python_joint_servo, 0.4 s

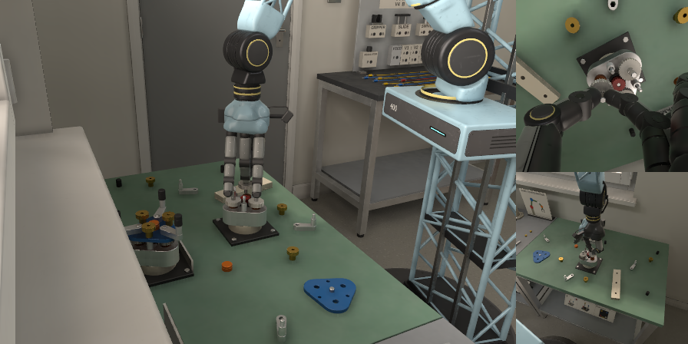R joints 12 31 19 124 -17 27 -54, 590 49 133, 0 4 -100, 28 96 4, 1, tips 0 -13 175, 30 103 173, 0 12 177, -30 104 173. Torso joints 480. Base. Camera 792 1020 562, -21 -89 -40, -98 22 2
arm.servo_j([0.215, 0.544, 0.339, 2.158, -0.293, 0.477, -0.945])
arm.gripper.move(0.001)
arm.move_thumb(0.000, -0.013, 0.175)
arm.move_index(0.030, 0.103, 0.173)
arm.move_middle(0.000, 0.012, 0.177)
arm.move_ring(-0.030, 0.104, 0.173)
torso.move(0.480)
base.move(0.000, 0.000, 0.000)

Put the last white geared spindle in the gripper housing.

arm.servo_j([0.221, 0.552, 0.341, 2.160, -0.287, 0.468, -0.945])
arm.gripper.move(0.000)
arm.move_thumb(0.000, 0.007, 0.165)
arm.move_index(0.030, 0.108, 0.170)
arm.move_middle(0.000, -0.017, 0.161)
arm.move_ring(-0.030, 0.107, 0.170)
